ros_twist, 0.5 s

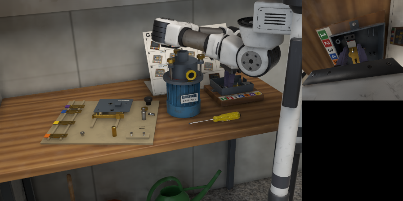R 445 -387 56, 5 5 -100, 69 -72 0, 29. Base. Camera 10 1050 663, 46 -79 -41, -88 -48 -5

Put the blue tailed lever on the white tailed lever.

twist: {linear: {x: 0.074, y: -0.003, z: 0.127}, angular: {x: -0.01, y: 0.00, z: -0.03}}
gripper: {position: 0.034}
cmd_vel: {linear: {x: 0.000, y: 0.000}, angular: {z: 0.000}}
